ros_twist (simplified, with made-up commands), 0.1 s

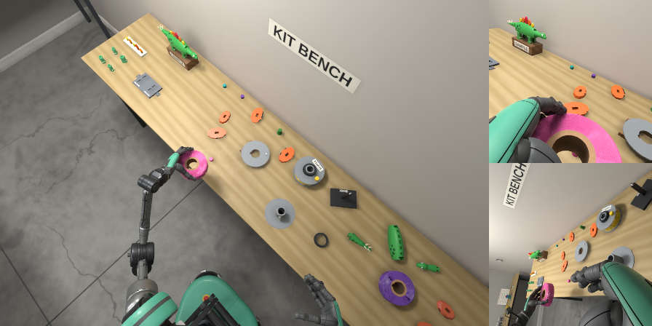R 463 -77 388, -28 96 4, 86 26 -43, 96, tips 15 -12 123, 21 106 124, 4 106 125, -13 107 122, -28 104 102. L 528 552 181, 58 -41 -71, -58 -81 0, 96, tips 16 24 117, 21 -114 119, 4 -114 121, -13 -112 120, -28 -108 100. Base. Camera 412 102 1228, 24 26 -93, 71 -71 -1

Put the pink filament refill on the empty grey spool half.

right_twist: {linear: {x: 0.000, y: 0.000, z: 0.000}, angular: {x: 0.00, y: 0.00, z: 0.00}}
right_gripper: {position: 0.096}
right_thumb: {thumb_x: 0.000, thumb_y: 0.000, thumb_z: 0.000}
right_index: {index_x: 0.000, index_y: 0.000, index_z: 0.000}
right_middle: {middle_x: 0.000, middle_y: 0.000, middle_z: 0.000}
right_ring: {ring_x: 0.000, ring_y: 0.000, ring_z: 0.000}
right_little: {little_x: 0.000, little_y: 0.000, little_z: 0.000}
left_twist: {linear: {x: 0.077, y: -0.221, z: 0.010}, angular: {x: -0.05, y: -0.03, z: 0.25}}
left_gripper: {position: 0.096}
left_thumb: {thumb_x: 0.000, thumb_y: 0.000, thumb_z: 0.000}
left_index: {index_x: 0.000, index_y: 0.000, index_z: 0.000}
left_middle: {middle_x: 0.000, middle_y: 0.000, middle_z: 0.000}
left_ring: {ring_x: 0.000, ring_y: 0.000, ring_z: 0.000}
left_little: {little_x: 0.000, little_y: 0.000, little_z: 0.000}
cmd_vel: {linear: {x: 0.000, y: 0.000}, angular: {z: 0.00}}
